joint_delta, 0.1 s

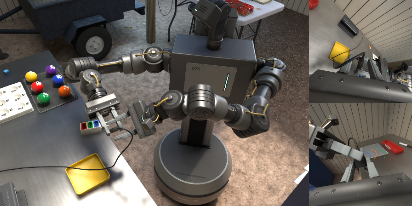R joints 65 72 -29 125 -52 0 -76, 542 -307 1071, 74 62 -26, 65 -76 0, 34. L joints 93 -16 -48 63 -61 -17 -53, 556 -296 1087, 25 -87 -43, -59 -49 64, 44. Torso joints 549. Camera 1033 -77 1696, -71 -13 -69, -19 98 0

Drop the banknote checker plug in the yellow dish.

R501499500501499499501491 L499516509531482496520500
